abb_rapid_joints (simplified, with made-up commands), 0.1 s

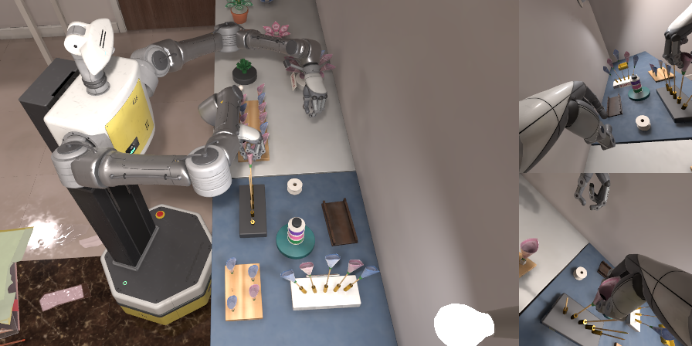R joints 99 19 -82 107 -121 89 -91, 471 119 241, 6 -18 -98, 95 32 0, 13, tips 16 33 134, 25 63 136, 7 62 135, -11 47 60. L joints 30 68 -17 99 109 -65 -25, 622 365 244, -4 -34 -94, -64 73 -24, 4, tips 17 -36 122, 18 -65 124, 7 -47 80, -11 -44 71. Torso joints 737. Base. Camera 811 -779 1397, -20 57 -79, 96 29 -3
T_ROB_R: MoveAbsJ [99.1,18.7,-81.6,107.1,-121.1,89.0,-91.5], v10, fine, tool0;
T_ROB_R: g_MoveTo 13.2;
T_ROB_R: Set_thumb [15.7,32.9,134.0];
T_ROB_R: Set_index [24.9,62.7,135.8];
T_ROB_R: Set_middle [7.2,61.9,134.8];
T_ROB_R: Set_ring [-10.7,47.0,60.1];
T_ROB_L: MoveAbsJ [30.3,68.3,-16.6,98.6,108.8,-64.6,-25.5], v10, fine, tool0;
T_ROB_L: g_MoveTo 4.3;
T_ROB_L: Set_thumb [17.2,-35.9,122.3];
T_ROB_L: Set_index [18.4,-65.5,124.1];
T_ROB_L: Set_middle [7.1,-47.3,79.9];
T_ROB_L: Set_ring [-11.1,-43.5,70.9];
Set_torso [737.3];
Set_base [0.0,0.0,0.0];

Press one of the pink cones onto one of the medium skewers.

T_ROB_R: MoveAbsJ [98.4,18.6,-82.4,107.2,-122.0,88.6,-91.1], v50, fine, tool0;
T_ROB_R: g_MoveTo 0.0;
T_ROB_R: Set_thumb [18.6,61.3,123.0];
T_ROB_R: Set_index [22.2,44.6,128.2];
T_ROB_R: Set_middle [6.2,50.3,129.3];
T_ROB_R: Set_ring [-10.6,46.3,60.4];
T_ROB_L: Set_thumb [17.0,-35.8,122.3];
T_ROB_L: Set_index [18.3,-65.2,124.0];
T_ROB_L: Set_middle [7.1,-47.5,80.1];
T_ROB_L: Set_ring [-11.1,-43.5,71.0];
